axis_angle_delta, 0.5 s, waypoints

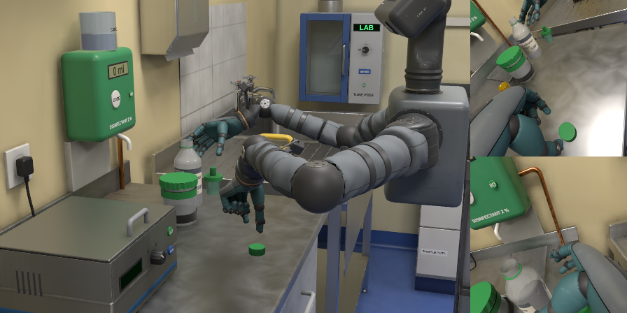R 628 -229 140, 21 79 -57, 97 -26 0, 96, tips 15 -12 123, 21 105 124, 4 106 126, -13 87 124, -26 75 110. L 389 108 75, -12 -13 -98, -71 70 0, 29, tips 15 -17 124, 15 -77 126, 6 -44 74, -10 -41 66, -22 -40 60. Camera 36 1366 568, 29 -92 -26, -96 -29 -1

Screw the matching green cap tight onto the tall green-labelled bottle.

right position: 0.3 1.1 -0.9; gripper: 8.5; thumb: 0.0 1.0 0.2; index: 0.0 -0.9 0.1; middle: 0.0 -0.9 0.0; ring: 0.0 1.3 -0.3; little: -0.1 2.2 -0.4
left position: -0.2 -0.2 -1.7; gripper: 2.9; thumb: 0.1 0.0 0.0; index: 0.0 0.0 0.0; middle: 0.0 0.0 0.1; ring: 0.0 0.0 0.0; little: 0.0 0.0 0.0
